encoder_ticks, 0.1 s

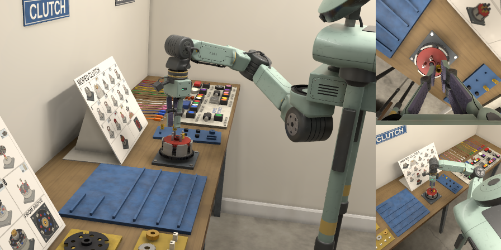R joints 47 105 -70 112 -68 102 10, 633 88 946, -1 0 -100, 86 -50 -1, 12. Torso joints 581. Base. Camera -13 1371 1426, 40 -86 -32, -89 -44 6
2584,3241,1252,3325,1276,3209,2166,12,581,0,0,2048

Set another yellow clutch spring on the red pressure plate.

2587,3229,1236,3339,1260,3195,2169,9,581,0,0,2048
